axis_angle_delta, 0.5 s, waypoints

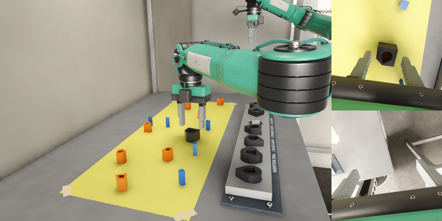R 480 -345 267, 0 0 -100, 0 -100 0, 110. L 566 318 55, 0 0 -100, -99 16 0, 57. Base. Camera 309 1012 326, 43 -86 -29, -90 -43 -5

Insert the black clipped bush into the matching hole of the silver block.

right position: 0.1 0.0 0.0; rotation: -0.59 0.81 0.03 0.1
left position: 0.1 0.0 -2.4
base: 0.0 0.0 0.0
